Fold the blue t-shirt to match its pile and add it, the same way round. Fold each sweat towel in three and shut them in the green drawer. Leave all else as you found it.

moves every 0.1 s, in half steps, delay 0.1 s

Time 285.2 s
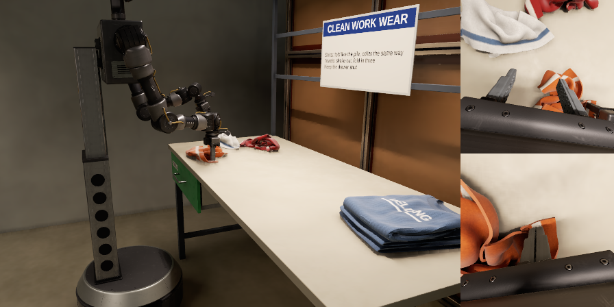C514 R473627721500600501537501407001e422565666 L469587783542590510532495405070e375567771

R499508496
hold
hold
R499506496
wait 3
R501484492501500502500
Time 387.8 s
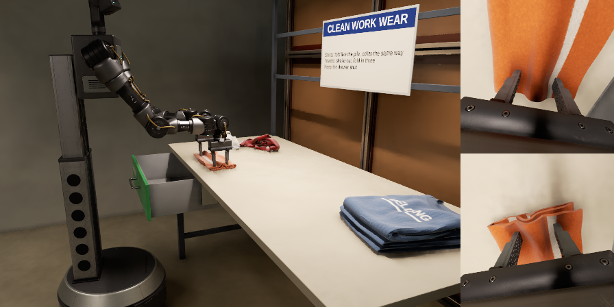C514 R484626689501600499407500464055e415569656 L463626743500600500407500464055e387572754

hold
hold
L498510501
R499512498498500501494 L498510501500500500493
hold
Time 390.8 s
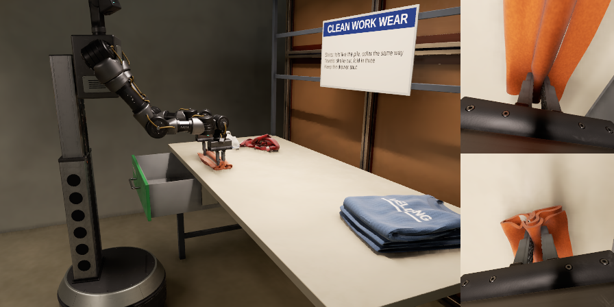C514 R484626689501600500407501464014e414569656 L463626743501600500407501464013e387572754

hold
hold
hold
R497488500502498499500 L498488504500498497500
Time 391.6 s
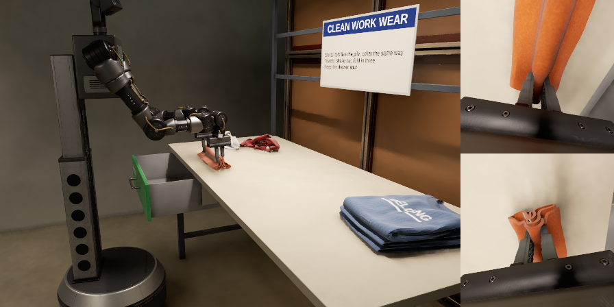C514 R483619690504600502407504463013e411571657 L463619743505600502407505463013e384574757

R450470505504498492500 L451468507504500492500
R440476509505498491500 L440478509504500492500
R438478510502500490500 L435480510504500492500
R435488512502500493500 L433488514502500493500
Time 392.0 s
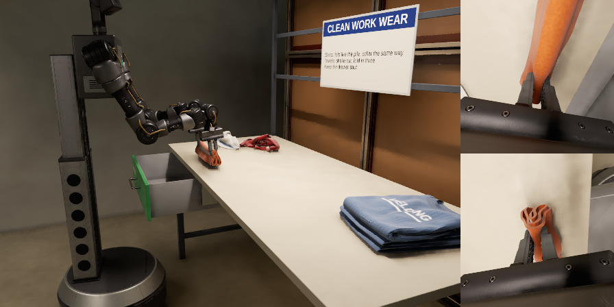C514 R476612690509599504408510463013e401576657 L456612744511599504408511464013e376578764

R432498515 L432498515
R432504518 L432504518
R432504518 L429506517
R429504517502500499500 L429504517502500499500e442510543
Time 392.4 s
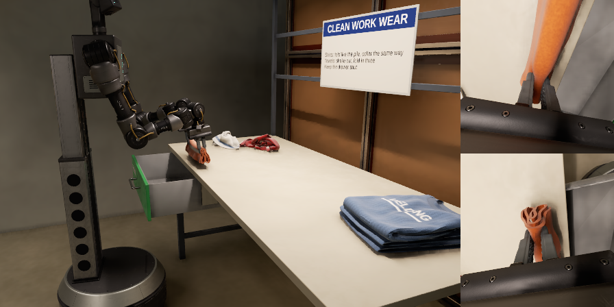C514 R460610694513599506408514464013e389580656 L440610747514599505408515464013e364582771

R429504517 L429504517
R429504517500500497500 L430504519
R429506517 L430506516
R426516514501500502500 L427516516
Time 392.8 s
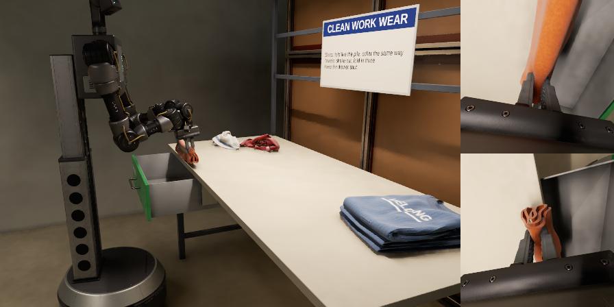C514 R446611697514599506408515464013e379583653 L425611751515599506408516464013e351584779

R425526513499500506500 L423526514500500503500
R423532514 L422532513498500504500
R423532514498498504500 L424532511497500505500
R424532511498498507500 L423532514498500507500
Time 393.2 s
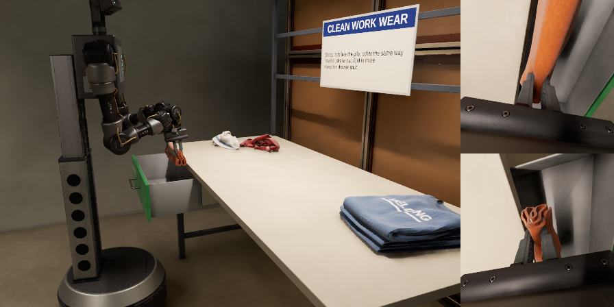C514 R430615700512599505408513464013e370585648 L409615754513599505408514464013e336584784

R428534510498500507500 L428534513499500506500
R450546508498500507500 L451546510498500507500
R477560504496500508500 L477560504496498508500
R493568501498500510500 L493566501498498510500
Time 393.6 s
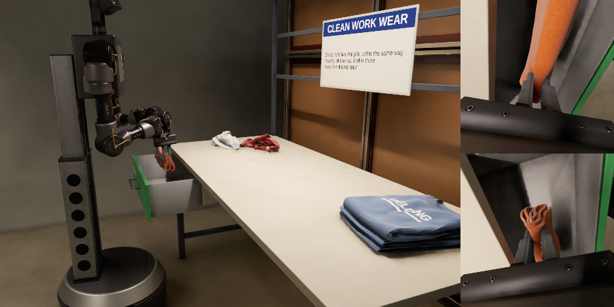C514 R415623703508600503407509463013e364586643 L395623756509600503407509464013e321582786

R497568500498500510500 L496568501499500508500
R496566501498500510500 L493566501496500508500
R493566501496500508500 L490568500496500508500
R493572501 L493572501
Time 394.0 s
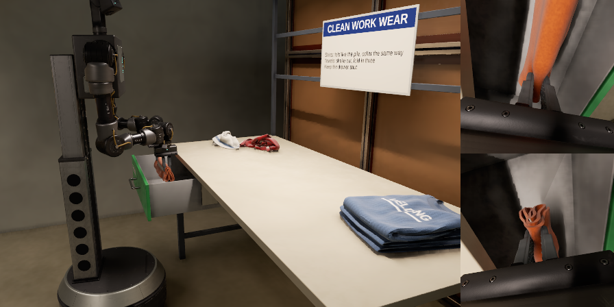C514 R414636703502600501407502463013e365586643 L394636756503600501407503463013e318583775

R497580500 L500578500
R502584499 L503582500
R502578499501500502500 L500578500
R500548500 L497548500
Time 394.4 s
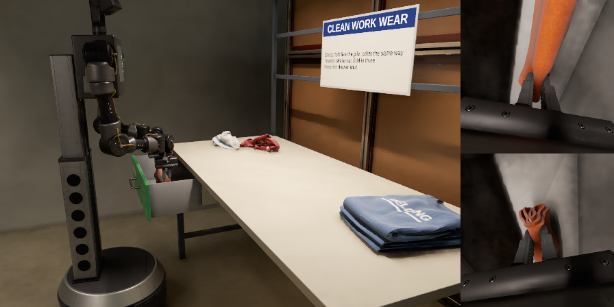C514 R413654703500600500407500463013e371586641 L393653757500600500407500463013e318584763

L497518500
R500500500
hold
hold
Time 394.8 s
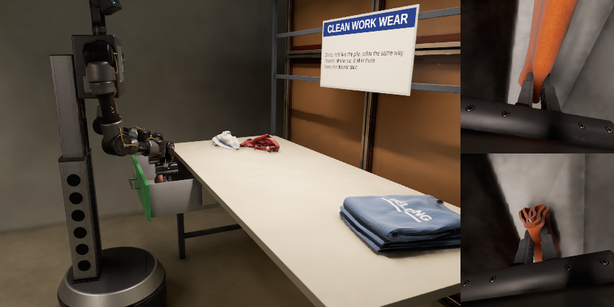C514 R414660703500600500407500463013e373586640 L393660757500600500407500463013e318584759

hold
hold
hold
hold
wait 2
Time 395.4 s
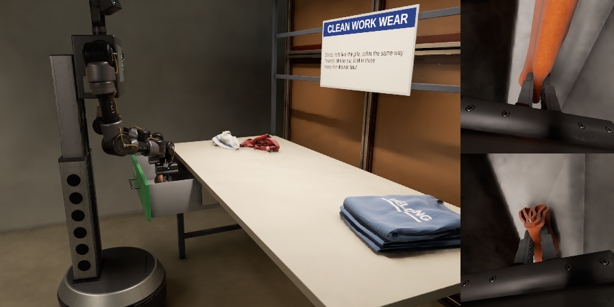C514 R414660703500600500407500463013e373586640 L393660757500600500407501463013e318584759

R500510500 L500508500500500503500
R500518500 L499518498e509500480
R500522500 L500522497498500501500e508500475
R500522500 L500522497
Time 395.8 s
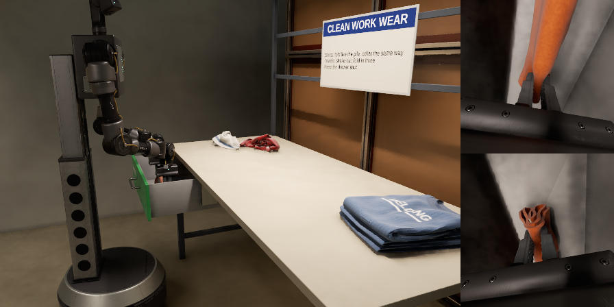C514 R414662703500600500407500463013e374586640 L393662756500600500407500463013e319584758

R499524498 L500522500
R499524498 L500524500
R500522500498500501500 L500524500
R500520500 L500520497
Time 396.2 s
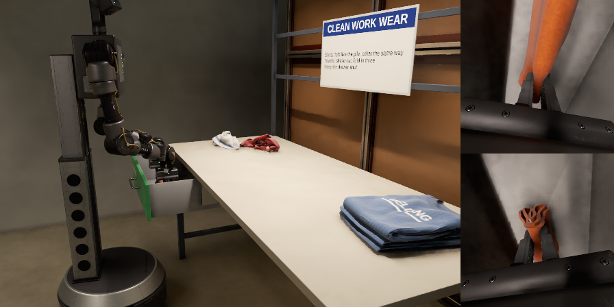C514 R414667703500600500407500463013e376585641 L393667756500600500407500463013e321585755

R500514500 L500512497
hold
L500500500498500501500
hold
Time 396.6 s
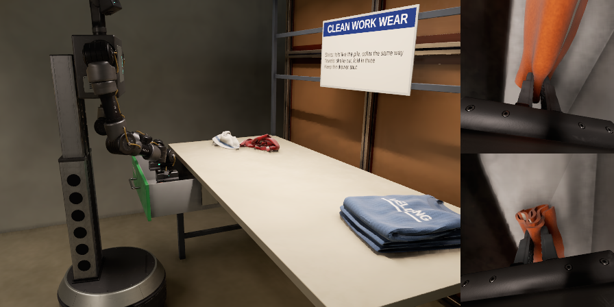C514 R414670703499600500407499464013e377585642 L393669756500600500407500463013e322585754

hold
R496506498 L497506500
R493512498 L494512499
R492516496 L492516499
